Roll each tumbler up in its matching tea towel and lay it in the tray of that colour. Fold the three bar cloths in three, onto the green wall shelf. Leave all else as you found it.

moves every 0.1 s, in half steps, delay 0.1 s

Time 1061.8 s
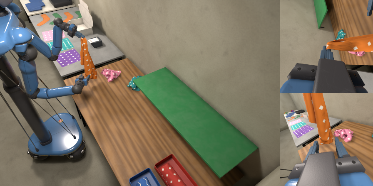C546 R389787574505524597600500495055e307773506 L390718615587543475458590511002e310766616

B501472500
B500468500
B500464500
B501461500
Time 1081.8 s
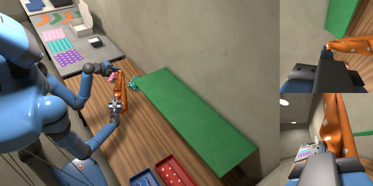C546 R461768509497458590600500503006e425774389 L471718515573543553465590475002e398766475

R509492489490510489500 L503496499497500501500
R515488483488514485500 L506496499497502501500
R518484478486518482500 L507496497
R519482477485520479500 L506496499499502502500
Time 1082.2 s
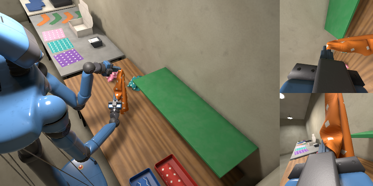C546 R463767507500463593600493497006e423775385 L472718515573544552465590474002e399766476

R519480477485520479500 L506496499499502502500
R522480476484520480500 L507496500499502502500
R524480477484522480500 L508498498499504502500
R524480477484522480500 L507498497
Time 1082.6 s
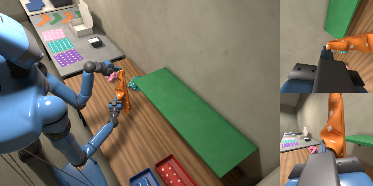C546 R468763502509474596596477484006e419776378 L474717514574545551463589474002e401765477

R524478477484520480500 L504498498500502500500
R524478477482520479500 L505498496499502502500
R524476477483520478500 L507498497499502502500
R525476475485520479500 L507498497499504502500
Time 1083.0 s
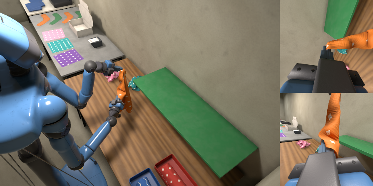C546 R473758497522484596588460474006e416776374 L475717514574546549462589475002e403764477

R527476477484522480500 L507500497
R527476477482522479500 L507500497
R527474477482520479500 L507500497499500502500
R528474475484520480500 L505500496
